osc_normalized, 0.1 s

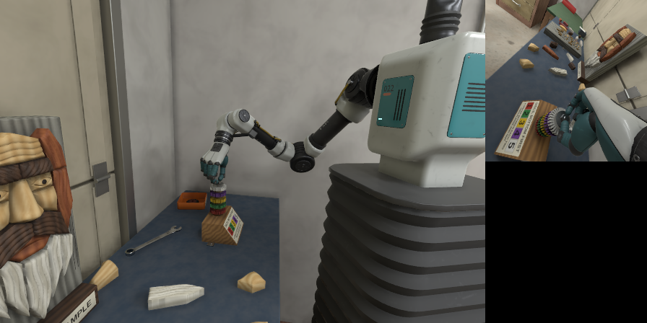R 446 -286 1019, 2 -2 -100, 51 86 -1, 5, tips 18 32 106, 18 60 108, 6 44 72, -10 40 63, -21 40 57. Base. Camera 494 480 1275, -17 -96 -23, -99 16 4

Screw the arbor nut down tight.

[-0.003, -0.004, 0.001, 0.007, 0.011, -0.317, 1.00, -0.002, 0.009, 0.002, 0.004, -0.011, -0.001, 0.000, 0.000, -0.008, 0.000, 0.000, -0.014, 0.001, 0.007, -0.005, 0.000, 0.000, 0.000]
